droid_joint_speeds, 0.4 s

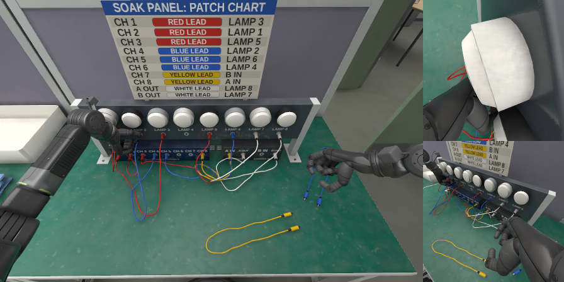R joints 61 89 -76 120 105 -38 12, 350 -277 1029, -20 46 -86, 95 31 -6, 12, tips 17 28 107, 17 67 108, 6 43 74, -10 40 66, -22 39 60. L joints 39 37 -29 79 56 -77 126, 583 270 941, 45 -73 -50, 1 -56 83, 0, tips 17 -35 106, 18 -56 108, 6 -45 63, -10 -43 56, -22 -42 51. Torso joints 394. Base. Head 0 47. Camera 69 -1 1485, 68 0 -73, 0 -100 0

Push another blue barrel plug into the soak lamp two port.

[0.00, 0.00, 0.00, 0.00, 0.00, 0.00, 0.00, 0.87, 0.000, 0.000, 0.000, 0.000, 0.000, 0.000, 0.000, 0.000, 0.000, 0.000, 0.000, 0.000, 0.000, 0.000, 0.000, 0.06, -0.04, -0.01, -0.09, -0.01, 0.00, -0.04, 1.00, 0.000, 0.000, 0.000, 0.000, 0.000, 0.000, 0.000, 0.000, 0.000, 0.000, 0.000, 0.000, 0.000, 0.000, 0.000, 0.000, 0.000, 0.000, 0.000, 0.00, 0.00]
